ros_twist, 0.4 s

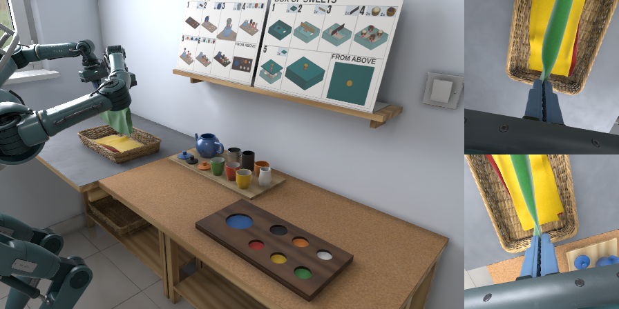R 517 -43 224, 14 9 -99, 99 -2 13, 2. L 519 170 224, 14 -9 -99, -99 0 -14, 2. Base. Camera -216 -1360 631, 66 64 -40, 70 -72 1

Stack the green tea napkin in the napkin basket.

right_twist: {linear: {x: 0.070, y: -0.008, z: -0.002}, angular: {x: 0.00, y: -0.22, z: 0.02}}
right_gripper: {position: 0.000}
left_twist: {linear: {x: 0.070, y: -0.008, z: -0.004}, angular: {x: 0.00, y: -0.22, z: 0.02}}
left_gripper: {position: 0.000}
cmd_vel: {linear: {x: 0.000, y: 0.000}, angular: {z: 0.000}}
